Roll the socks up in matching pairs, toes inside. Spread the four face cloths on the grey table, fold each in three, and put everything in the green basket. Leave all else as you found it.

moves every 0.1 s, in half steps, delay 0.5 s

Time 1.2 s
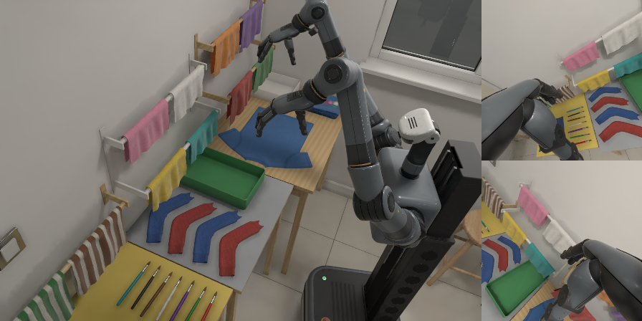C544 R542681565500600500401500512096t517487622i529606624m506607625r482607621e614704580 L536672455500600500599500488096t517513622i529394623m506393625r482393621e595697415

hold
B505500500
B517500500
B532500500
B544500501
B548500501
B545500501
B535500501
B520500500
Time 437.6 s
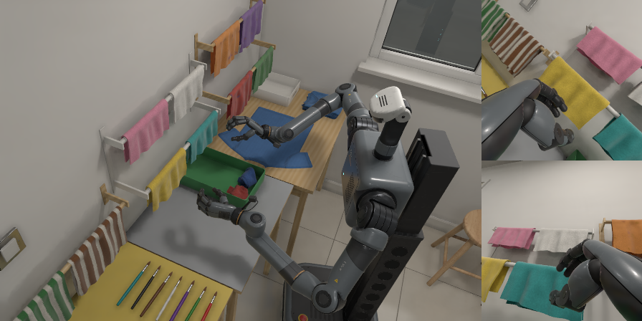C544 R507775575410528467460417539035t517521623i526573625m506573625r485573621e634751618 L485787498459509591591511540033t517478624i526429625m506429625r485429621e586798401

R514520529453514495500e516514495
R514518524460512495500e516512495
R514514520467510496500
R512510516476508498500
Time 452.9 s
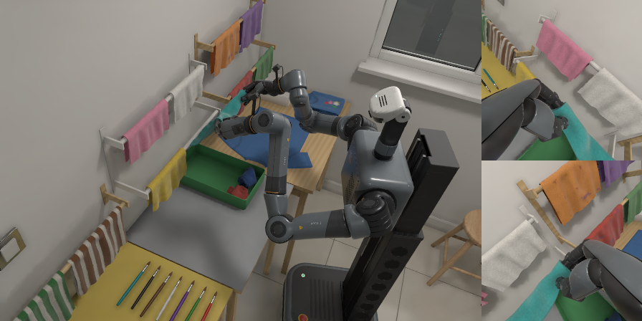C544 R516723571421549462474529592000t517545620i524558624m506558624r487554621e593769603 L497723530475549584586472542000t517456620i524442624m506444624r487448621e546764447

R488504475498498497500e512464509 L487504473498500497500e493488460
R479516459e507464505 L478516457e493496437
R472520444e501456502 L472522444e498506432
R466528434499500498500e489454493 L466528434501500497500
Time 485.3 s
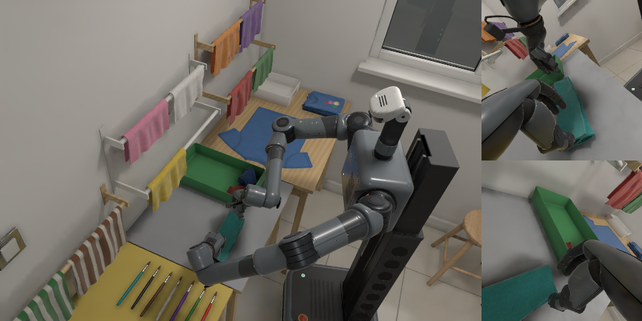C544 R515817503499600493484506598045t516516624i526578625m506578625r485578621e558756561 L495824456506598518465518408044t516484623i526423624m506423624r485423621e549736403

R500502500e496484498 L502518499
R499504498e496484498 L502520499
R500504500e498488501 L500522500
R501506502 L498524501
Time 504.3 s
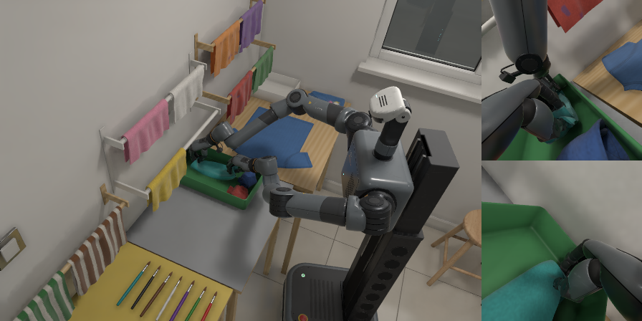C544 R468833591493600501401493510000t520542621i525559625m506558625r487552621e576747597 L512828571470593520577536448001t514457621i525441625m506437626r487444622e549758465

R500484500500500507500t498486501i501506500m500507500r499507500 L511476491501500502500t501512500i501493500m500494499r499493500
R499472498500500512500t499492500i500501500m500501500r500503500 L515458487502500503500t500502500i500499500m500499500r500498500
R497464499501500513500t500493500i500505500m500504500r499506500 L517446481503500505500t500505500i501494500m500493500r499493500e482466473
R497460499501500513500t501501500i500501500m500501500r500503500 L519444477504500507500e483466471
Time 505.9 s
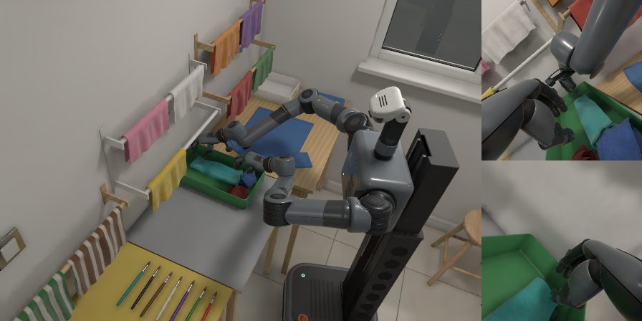C544 R471818587466594505407466513029t517524624i526570625m506570625r485570621e592753608 L521805550459588522578547458032t517477624i526429625m506429624r485429621e541746445

R499498498 L500500500
R499498498
hold
hold
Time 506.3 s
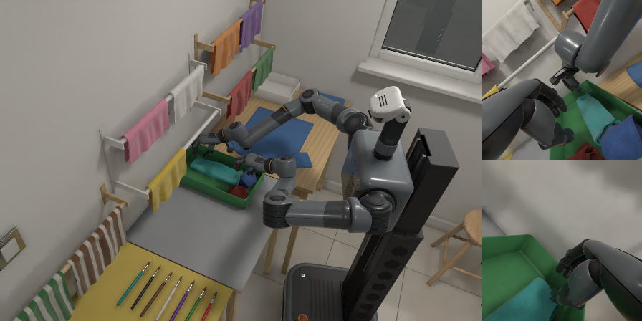C544 R471818587466594505407466513029t517524624i526570625m506570625r485570621e592753608 L521805550459588522578547458032t517477624i526429625m506429624r485429621e541747445

R522492483488506507500 L482494462514496496500
R544486468479510515500 L468488424528494493500e498506402
R550484462475512517500 L461484409533494493500e507506388
R548482459473512518500 L462486411533494493500e516506389
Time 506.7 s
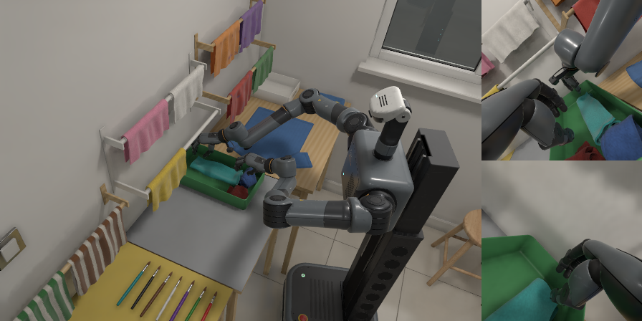C544 R471818587466594505407466513029t517524624i526570625m506570625r485570621e591753608 L521805550459588522578547458032t517477624i526429625m506429624r485429621e541747445

R544484461473512518500 L462488414533492490500e526508393
R539486464472512516500e539520507 L463490415533492490500t500499500i500501500m500501500r500501500e531508399
R536484463472512516500e533520504 L464490417532494491500e539508404
R531482461475512517500 L464490417532494491500e546508411
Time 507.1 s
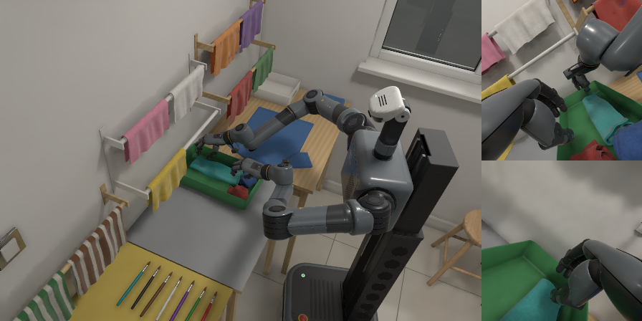C544 R479814580457590493412460526029t517524624i526570625m506570625r485570621e600756611 L514802535461584538582550471032t517477624i526429625m506429624r485429621e542748428

R525484460475512517500 L463490420534492492500e547508422
R520484463473512518500 L464490422534492492500e555520427
R515484466473512518500 L463492424532494491500e561534434
R511484463473512518500 L460492424530494492500e565540441
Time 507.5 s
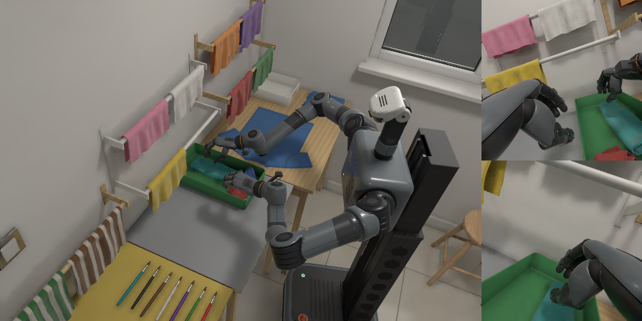C544 R487810571445581480420456542029t517524624i526570625m506570625r485570621e608761613 L506799517465575556586549488030t517477624i526430625m506430624r485430621e549749405

R507484461472512516500 L458492427528492493500e562546455
R507484461471512517500 L454494429528492493500e559550466
R506484462473512518500 L451492436528494493500e558564480
R505484460473512518500 L449492440528494493500e568592493
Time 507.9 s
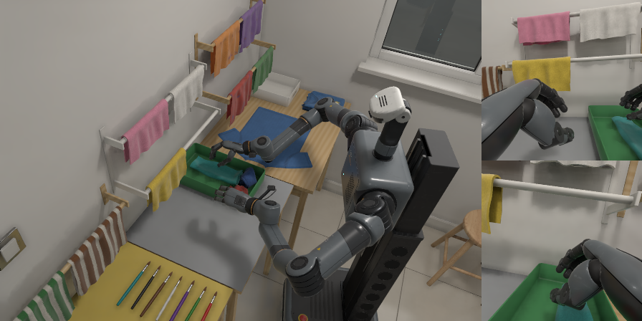C544 R491807564434570472430456556029t517524624i526570625m506570625r485570621e613768612 L499797503466563569589545503030t517476624i526430625m506430624r485430621e561753389

R503482457473512518500e503562457 L447494441529494495500e571612514
R500482456473512518500e506574443 L442494436529492495500e565614536
R497482455473514518500e503574433 L441494437528492493500e552604553
R495482455472514519500e501570426 L440494440528492493500e534586563
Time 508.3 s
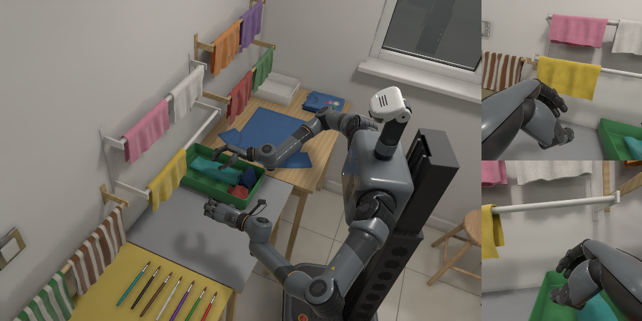C544 R492802555423554465441461571029t517524624i526570625m506570625r485570621e614778607 L490795488466549580591538516030t517476624i526430625m506430624r485430621e574764381

R492482454472512519500e498564420 L437492444529492495500e513562562
R488482451473512518500e495556415 L438494448531492494500e495540556
R488480451472512516500e490548411 L438496453530492492500e481524548
R486480452472512516500e487538413 L438494457527492494500e475512540
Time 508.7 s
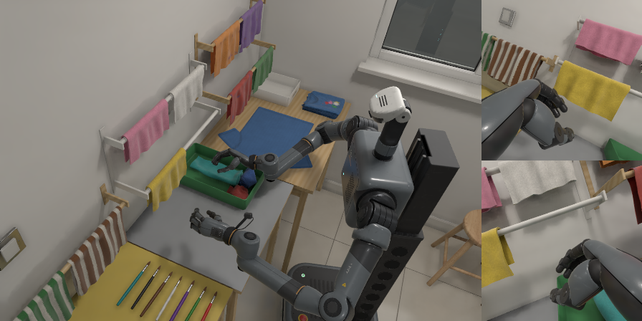C544 R492797545413533464455472585029t517524624i526570625m506570625r485570621e615793596 L476793473464531588592526528030t517476624i526430625m506430624r485430621e587787387

R489488469484508512500e490520443 L461496472516494495500e481504523
L486496492e493500508
Le498500501
hold
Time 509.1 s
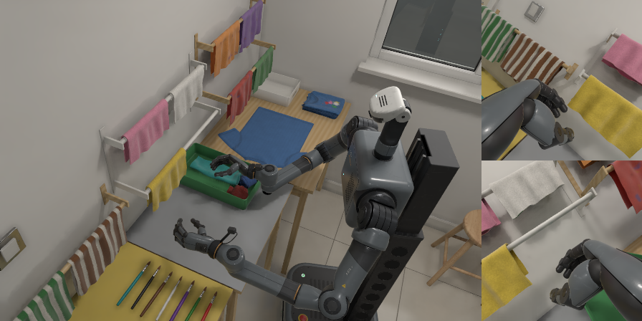C544 R489793536407516467464484592029t517524624i526570625m506570625r485570621e614805577 L464791463461515591592515537030t517476624i526430625m506430624r485430621e587797399

hold
hold
hold
R482498506 L476500511
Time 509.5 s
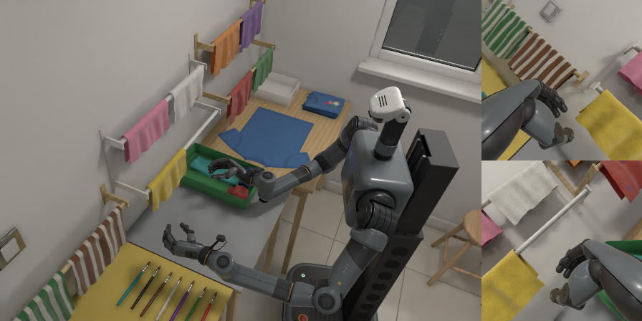C544 R488791532405509469469489594029t517524624i526570625m506570625r485570621e613808570 L459791459459509591591510540030t517476624i526430625m506430624r485430621e585798402

R463496512 L450500522
R453498515 L442502527
R452500514e470496485 L447504524500500500500
R458500511e476500475 L452500521
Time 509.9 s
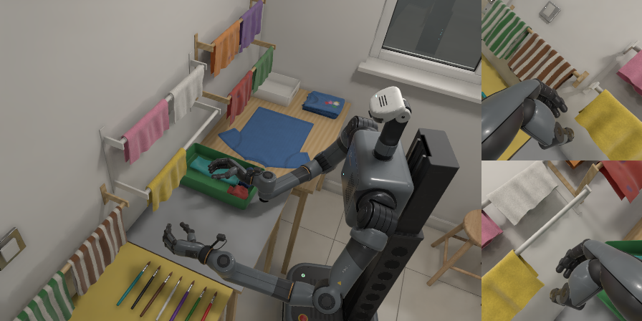C544 R488791532405509469468489594029t517524624i526570625m506570625r485570621e613808570 L458791459459510591591510540030t517476624i526430625m506430624r485430621e585798402

R461498509 L456498521
R458498508 L459498521
R458500508 L463500524
R458500508 L468500525
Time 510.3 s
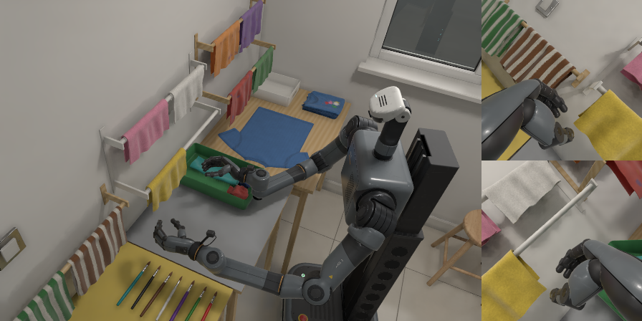C544 R479790535405509469468489594029t517524624i526570625m506570625r485570621e606807568 L447791464459509591591510540030t517476624i526430625m506430624r485430621e574796411

R464500505 L474500522
R478498501 L485498513
hold
hold
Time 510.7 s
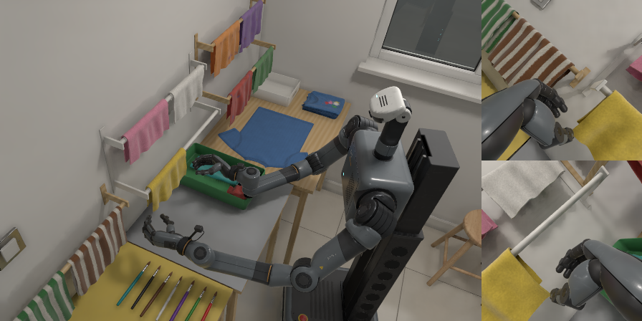C544 R469790536405509469468489594029t517524624i526570625m506570625r485570621e600805565 L438791469460509591591511540030t517476624i526430625m506430624r485430621e566792420

hold
R495500487t500501500i500499500m500499500r500498500 L507500512t499498500i500502500m500502500r500502500
R490502475t500503500i500497500m500497500r500497500 L513502522t500494499i500503500m500501500r500503500
R488500472t500505499i500497499m500499499 L517502525t500497500i500502500m500502500r500502500
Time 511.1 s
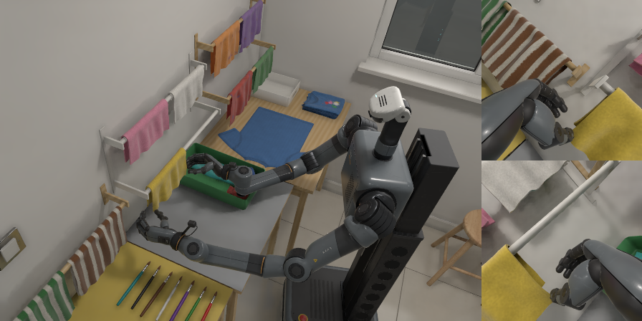C544 R464790537405509469468490594029t517524624i526570625m506570625r485570621e596803564 L434791472459509591591511540030t517476624i526430625m506430624r485430621e563790425

R490498471t500503500i500497500m500498500r500498500 L517500525t500495499i500502500r500504500
R489498469t500503499i500498499r500497500 L518500527t501489497i499507498m500504499
R490500471t501509498i500494499m500497500r500496500 L516498528t500497500i500504500m500504500r500504500
R492500474t500503500i500497500m500496500 L514498524t500502500i500501500m500499500r500504500
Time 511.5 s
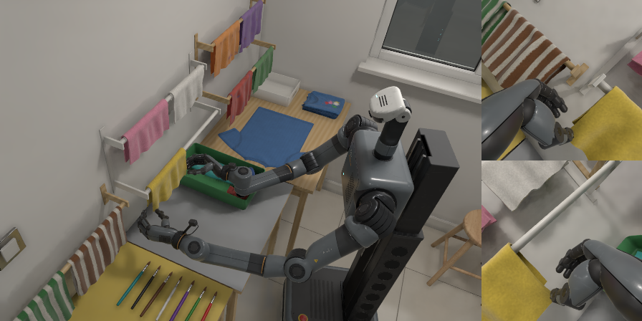C544 R463790534405509469468489594026t517525624i525568625m506568625r486568621e594803562 L436791475459509591591511540025t517473624i525432625m506431624r486432621e564791425

R492500479t500503500i500499500m500499500r500496500 L511500519t500493498i500504499m500502499r500504500
R496500486t501511497i500494499m500496499r500496500 L506500510t502478492i499513496m500506498r500504500
Rt500501500i500497500m500496500r500497500 L503498505t503470487i499517494m500510497
Rt501505498i500497499m500497499r500497500 Lt503477490
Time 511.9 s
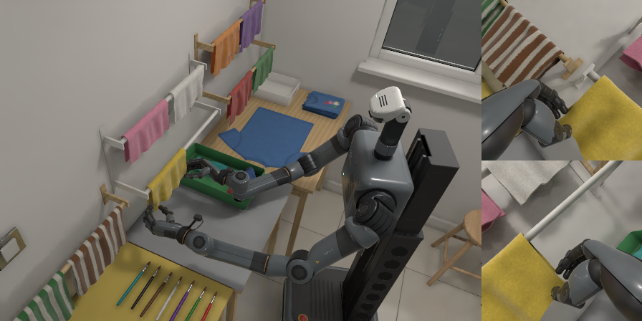C544 R460790528405509469468490594020t517530623i525565624m506567625r486565621e591802557 L439791480459509591591510540014t518466622i525437624m506434624r486435621e566794426

Rt501513495i499492497m500495498r500497500 Li499513495m500505498r500502500
R500500500t503525489i499486495m500492497r500497500 Li499514495m500504499r500502500
Rt503523489i499487495 Lt503480491i499515495m500505499r500503500
R499498498i499487495 L501500502t503480490i499516494m500506499
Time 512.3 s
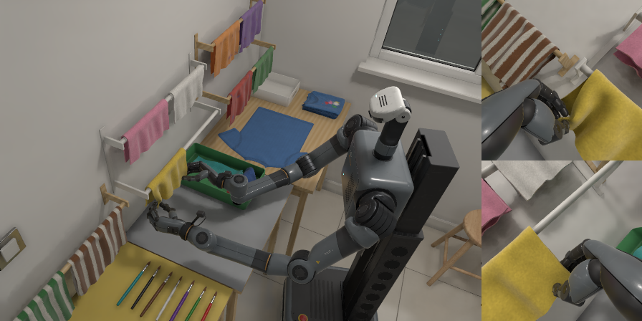C544 R460790525405509469468489594006t518538621i525560624m506563624r486561621e589801555 L441791483459509591591511540001t518457620i525441623m506439623r486440621e567795426

Rt503520490i499486494m500495498r500498500 Lt503479490i499517494m500506498r500502500
R500500500t503520490 Lt504479489i499518493m500507498r500502500
Rt504521490i499485494m500495498r500498500 Lt504478489r500502500
Lr500502500
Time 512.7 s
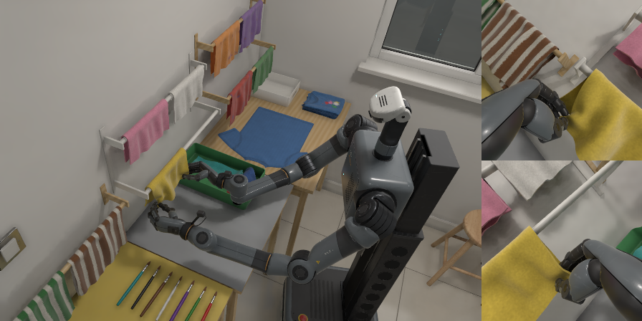C544 R460790525405509469468490594000t517544620i524558623m506557622r486558621e589801555 L441791483459509591591511540000t517456620i525441624m506441622r486442621e567795427

Rr500499500 Li499518493r500502500
Ri499484494m500494498r500499500 Lm500507497
Rt504521489r500499500 Lt504477488
Rm500493498r500499500 Li498519492r500501500
Rt504522489i499483494r500498500 Lt504476488
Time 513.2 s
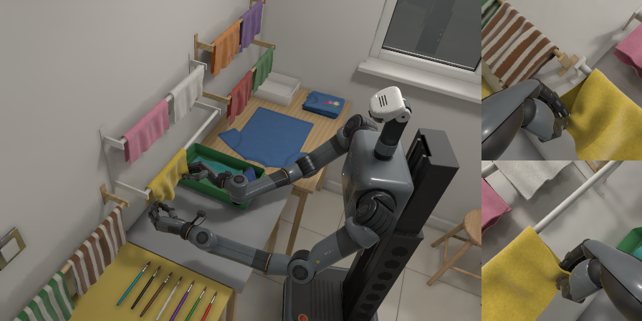C544 R459790525405509469468490594000t517545620i524557624m506556623r487555621e589801555 L441791483459509591591511540000t516456620i524442624m506443623r487446621e567795427

Ri499483493 Lm500507497
Rt504523488m500493497
Rt504524488i499483493r500499500
hold
Rm500493497
Rm500492497r500499500 Lr500501500
R509494495497500495500i499482492 L507490496498500497500
R522484490493500488500t504525487e514510492 L519478489495500487500
R532478484492502482500e517512486 L529474483492500482500
R536476482492502479500 L535476480491502480500e485420382
R533476485491500480500 L533478481490502478500e486408400
R532478488491500480500r500499500e502502496 L532480484490502478500e487404417
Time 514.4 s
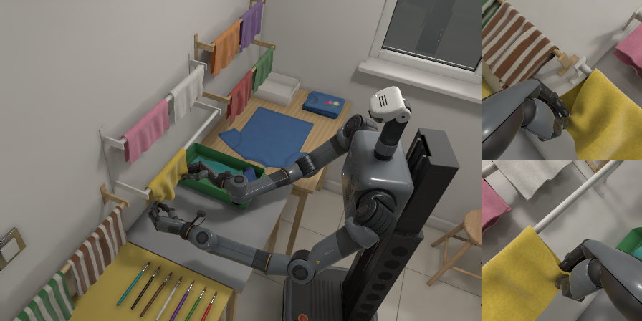C544 R460790524405511469468491594000t517544621i524557624m506555624r487552621e590801555 L441790483459510591591510540000t516456621i524442625m506443623r487447621e567794424

R525482490493500483500e494496506 L524484486492500482500e493424444
R513492495m500492496e495496503 L512494493e498460476
Re498498501 Le499486494
hold
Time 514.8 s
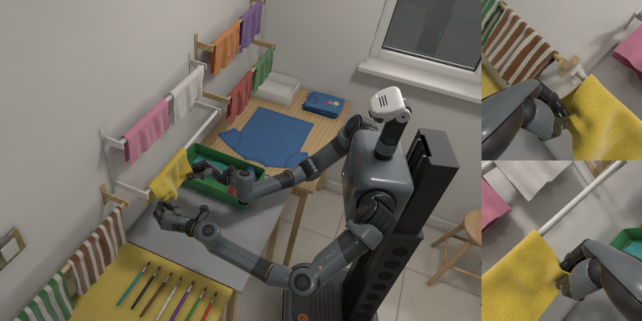C544 R467786521407521469468500595000t517544621i524557624m506555624r487552621e593804551 L447786480461520590592500540000t516456621i524442625m506443623r487448621e564779400

R498500501
R500498500 L500498500
hold
L500498500
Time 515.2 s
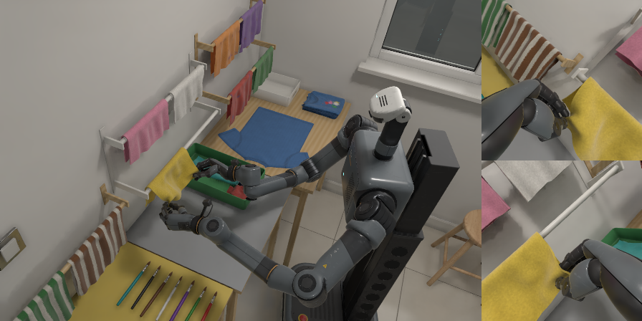C544 R471783520410528467468507594000t517545621i524557624m506555624r487551621e593804552 L452784477463528589591492540000t516456621i524442624m506443623r487448621e564769393

L500498500
hold
hold
R510472497496500493500e484490512 L509470492496500493500e498460480
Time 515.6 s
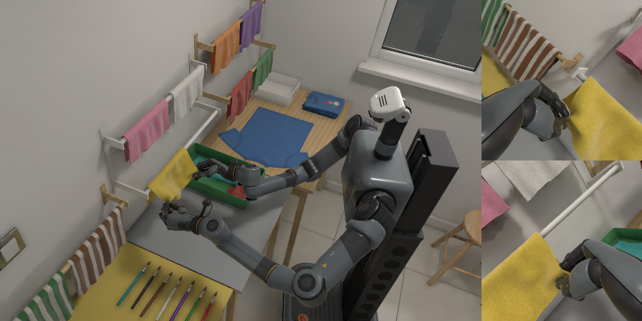C544 R471783520410528467468507594000t517545621i524557624m506555624r487551621e593804552 L451784477464528589591493540000t516456621i524442624m506443623r487448621e564768393

R521444492494500485500e466476522 L517442486494500485500e497422463
R527434491494500482500e457468525 L523434484493502483500e498406464
R526436492492500482500e454462524 L524438486491502484500
R521436492492500482500e450456522 L520438486490500483500t505476488
R521438492494500482500e455460505 L519438485492500482500
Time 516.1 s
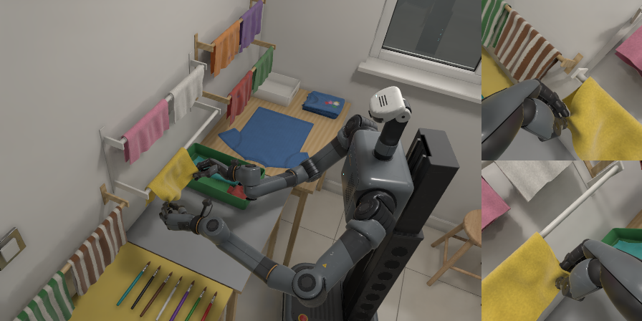C544 R471781519410529467468509594000t517545621i524557624m506555624r487551621e592803553 L452781477464529589591491540000t516456621i524442624m506443623r487448621e563765391

R521438492494500482500e461468485 L520438486492500482500m500508497
R523436491493500483500e460462486 L521438488491500484500
R523438491493500483500e458456495 L522440490491502484500i498519492
R519440493493500483500e460456491 L520440491493502483500
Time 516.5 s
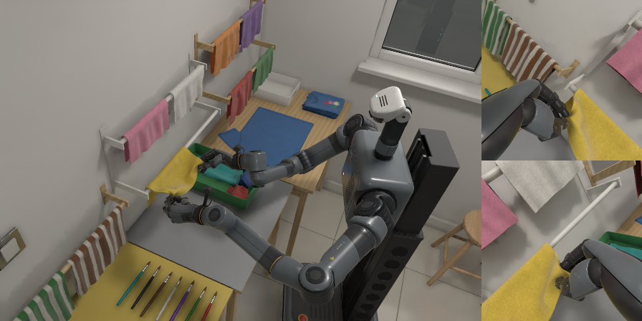C544 R478766517415540465470520593000t517545621i524557624m506555624r487551621e582795558 L457766473469540586589481541000t516456621i524442624m506443623r487448621e563744384

R518440492494500485500e461450493 L519440493493500483500i498520492
R518444492494500485500e464450493 L519444493491500484500t505475487
R516456495496502489500e472462488 L516456495493500488500r500501500
R508464491496498493500e475454521 L511470496496500493500m500508496
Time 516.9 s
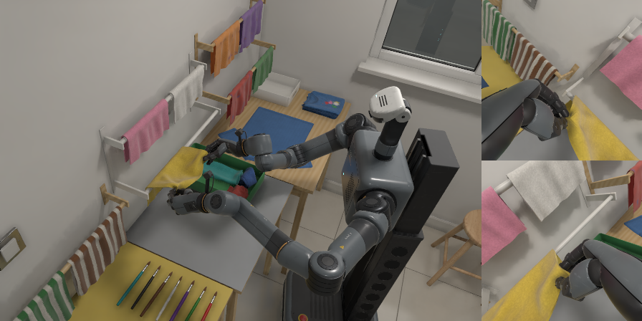C544 R482754515420547463473527592000t517545621i524557624m506555624r487551621e573786557 L461754470474547584587473542000t515456621i524442624m506443624r487448621e566729383

R505472493497498495500e473404592 L507476496496500493500
R507480505498502492500e481396599 L506478499496500493500
R509484511498502492500e492436551 L508478502497502495500
Re496474514 L507486500
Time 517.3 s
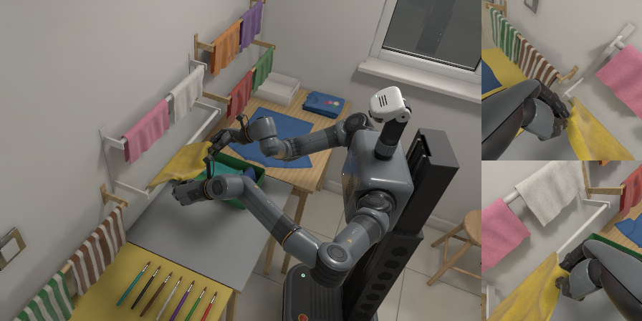C544 R487743514425554461476534591000t517545621i524557624m506555624r487551621e566777554 L466743469479554582583466543000t515456621i524443625m506444624r487448621e567721383

R501496497499500498500
hold
hold
hold
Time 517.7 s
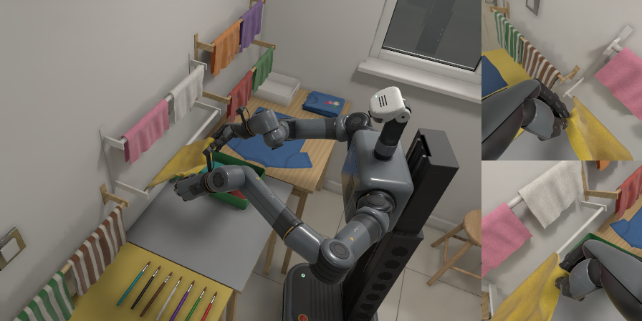C544 R488738513428556460478537590000t517545621i524557624m506555624r487551621e561760569 L468738468482557581582463544000t515456621i524443625m506444624r487449621e567719384

hold
R501500502 L500500500
R501500502
hold
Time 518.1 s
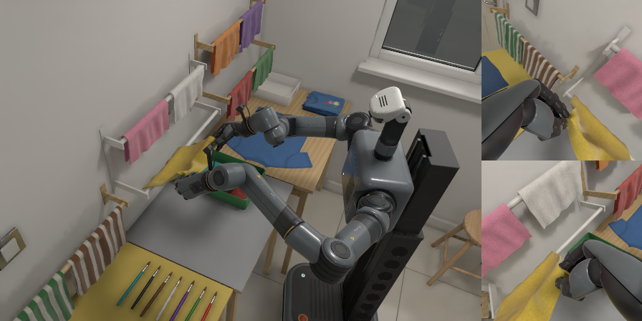C544 R488737513428557459478537590000t517545621i524557624m506555624r487551621e561759570 L468737468482557581582463544000t515456621i524443625m506444624r487449621e567719384

hold
R503494501e499488505 L503494501
R514462496497500495500e493436525 L513462495499500494500
R528430493497500490500e493386536 L525430488497500490500
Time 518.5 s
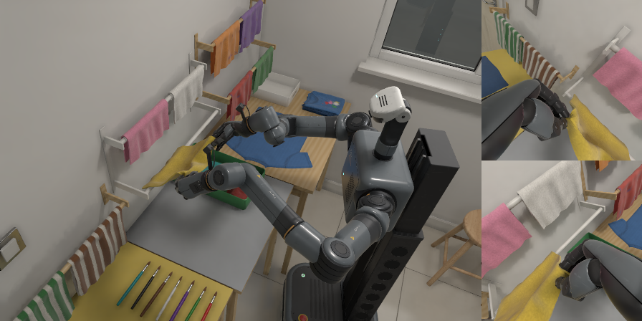C544 R488737513428556459478537590000t517545621i524557624m506555624r487551621e561759570 L468737468482557581582463544000t515456621i524443625m506444624r487449621e567719384

R534426494496500489500e498380533 L530426485494500490500
R530438496493500488500e507406524 L528438488494500490500
R520458498493500488500e507436512 L517460493493500488500
R508476498496498489500e506456506 L504478495494500490500
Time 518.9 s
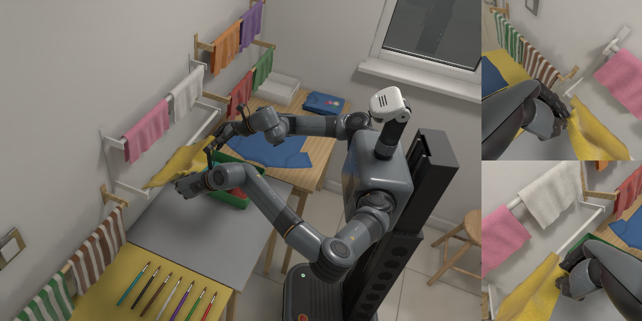C544 R490732513430558459479539590000t517545621i524557624m506555624r487551621e561753572 L469732467484557580581461544000t515456621i524443625m506444624r487449621e567717384

R500498500e506476506 L501500497
R498516501e507494512 L499516498
R497530499500500500500i498481492e508496514 L497532499499500498500
R496544500e508510518 L497542502
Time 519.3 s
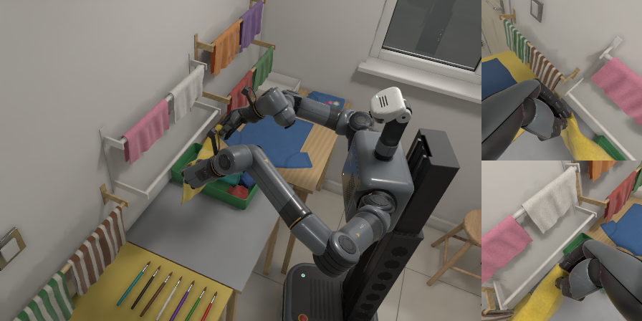C544 R496721512434561457482543588000t517545621i524557624m506555624r487551621e561732577 L475721465488562578578457546000t515456621i524443625m506444624r487449621e568712386

R494550501e504522511 L492552502
R492554502e504526511 L492554502
R492554502 L492556502503500501500
R492556502502500503500 L489554502503500505500
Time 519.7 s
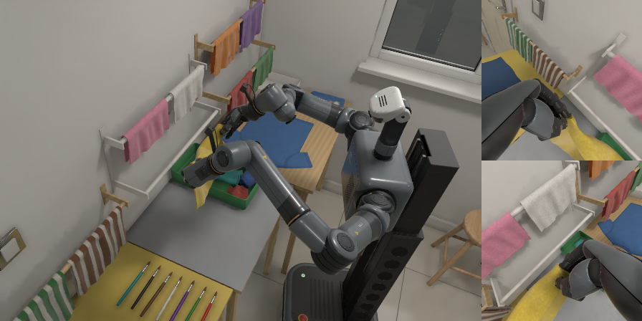C544 R495725511436563456483545588000t517545621i524557625m506555624r487551621e563729580 L474725464490563577576455547000t515456621i524443625m506444624r487449621e568713386

R489558504 L489556504
R487560505502500503500 L487560505502500503500
R483564507502500503500 L483564507503500505500
R482568508500500504500 L482568508
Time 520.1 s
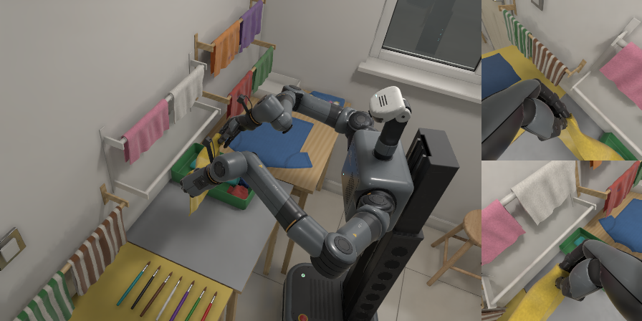C544 R494736512436563456483545588000t517545621i524557625m506555624r487551621e564734583 L472736465490563577577455546000t515456621i524443625m506444624r487449621e568716385

R480570509501500506500 L481570507502500503500
R480572509503500505500 L479574508503500505500
R477576509502500503500 L475576510503498505500
R477574509500500504500 L478574510502498503500
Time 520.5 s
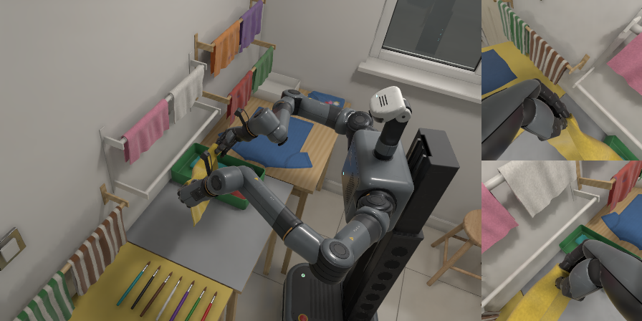C544 R490751513434561457482543589000t517545621i524557625m506555624r487551621e565741585 L469751466488561578578458545000t515456621i524443625m506444624r487449621e567721384

R485548506 L487546505
L497514502501500502500
hold
hold
